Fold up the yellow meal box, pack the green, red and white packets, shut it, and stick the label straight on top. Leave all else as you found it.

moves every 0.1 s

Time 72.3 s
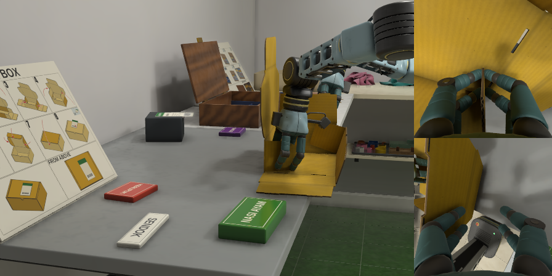C512 R582566640470584454497547588058t518463631i519537631m481537631r481463631e671538669 L546583573484599498516501401000t518507627i519494627m481495626r481509627e588506509

R500499491496513494500t500486500i500512500m500512500r500488500 L501518499
R501498487494517492500t500484500
R501498486493519492500t500487499
R501499485493519491500t500491499
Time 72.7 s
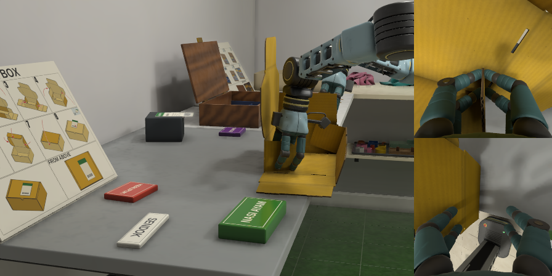C512 R583565636468583455518552583084t518448631i519548631m481548631r481452631e672539669 L546584573484599498516501401000t518507626i519494627m481495626r481509627e588506509

R501499485493520491500t500495499e502507495
R500499485493520491500t501498500
R500499486493520491500t500504501i500496500m500495500r500504500
R500498486493519491500t500511501i500489500m500488500r500511500
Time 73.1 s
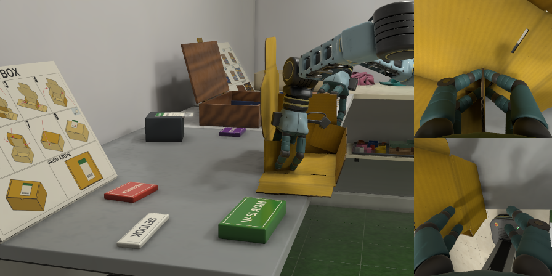C512 R583564631466583456541555572084t519447631i519547631m481546631r481455631e673541668 L546583573484599498516501401000t518507626i519494627m481495626r481509627e588506509

R501498486493519491500t500515502i500482500m500481500r500517500
R501499486493520491500t500503500i500504500m500504500r500494500
R501500485493519492500t500495500i500512500m500512500r500484500
R500501483491514495500t500490499i500517499m500518499r500474498
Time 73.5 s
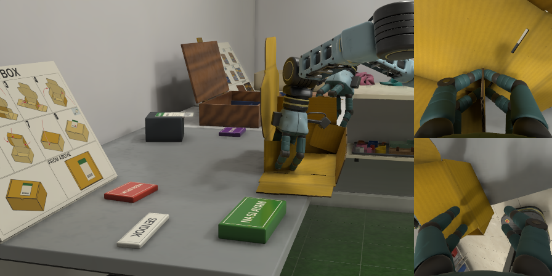C512 R584563627464583457561556557079t518451632i519546632m481546632r481460632e674542667 L546583573484599498516501401000t518507626i519494627m481495626r481509627e588506509

R499502481490509499500m500511499r500474497
R499504480489505501500r500478496
R500505480488504502500t500495500i500506500m500506500r500481496
R499507481487503502500
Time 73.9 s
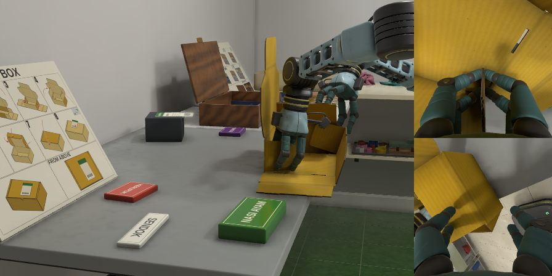C512 R585564621460576449564563544095t518445631i519555631m481555631r481434628e676545665 L546584573484599498516501401000t518507626i519494627m481495626r481509627e588506509

R498509483486503501500i500503500
R497510484486503501500r500499500
R497510485486503501500t500504500i500496500m500496500r500508503
R496509488491501503500r500512503
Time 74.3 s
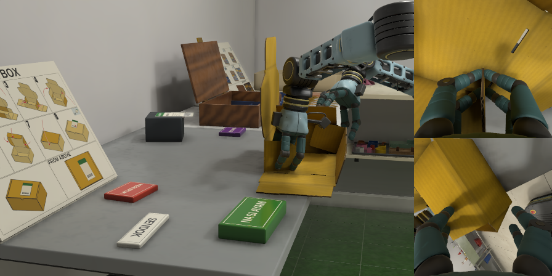C512 R585566616457566439564570531095t518444631i519555631m481556631r481432628e680549662 L546584573484599498516501401000t518507626i519494627m481495626r481509627e588506509

R495508491497499505500r500512503
R494507495502497507500r500511502
R493506496505496508500t500505500i500495500m500495500r500515502
R492505497507495508500t500505500i500495500m500495500r500509501
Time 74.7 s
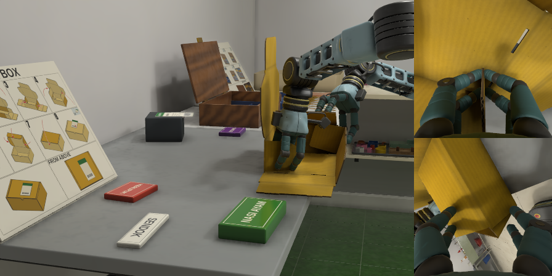C512 R583568614454563438557575534087t519448631i519552631m481552631r481443630e681551661 L546583573484599498516501401000t518507626i519494627m481495626r481509627e588506509

R492504497510494508500t500505500i500495500m500495500r500508501
R492504497511494508500r500507501
R492503497512494508500t500504500i500496500m500496500r500508501
R493504497513494504500m500499500e489499499
